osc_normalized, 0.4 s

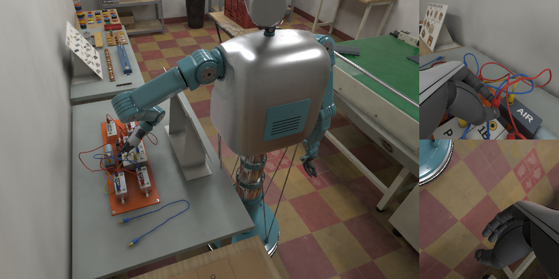R -22 -415 569, -68 -22 -70, 73 -11 -67, 25, tips 15 27 124, 21 67 125, 4 67 126. L 202 572 906, 27 64 -72, 92 -39 0, 2, tips 11 -34 124, 16 -56 126, 6 -45 62. Base. Camera -797 554 1795, 69 -28 -67, -36 -93 2

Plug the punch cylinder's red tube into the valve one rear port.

[0.000, 0.000, 0.000, 0.000, 0.000, 0.000, 0.47, 0.000, 0.000, 0.000, 0.000, 0.000, 0.000, 0.000, 0.000, 0.000, -0.008, -0.008, -0.004, 0.000, 0.000, 0.000, 1.00, -0.003, 0.055, 0.025, -0.012, -0.054, 0.026, 0.000, 0.000, 0.007, 0.000, 0.000, 0.000]
